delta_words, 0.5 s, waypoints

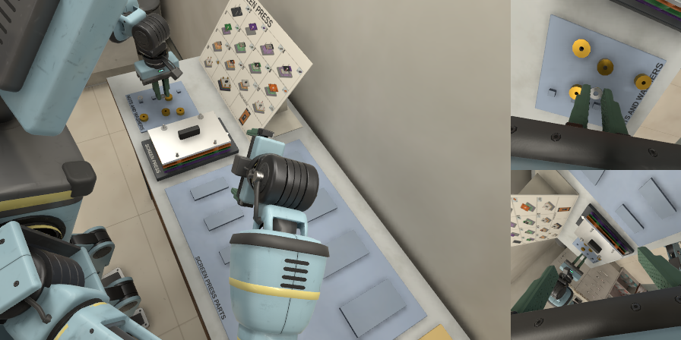R 35 530 364, -22 73 65, -20 61 -76, 110. L -208 724 733, 0 100 0, -83 0 -56, 16. Base. Camera 1631, 9 83 55, 99 -10 0

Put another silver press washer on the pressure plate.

R up 1 tipaway 0 L right 129 up 54 near 131 tipaway 0 close 2 B500500500
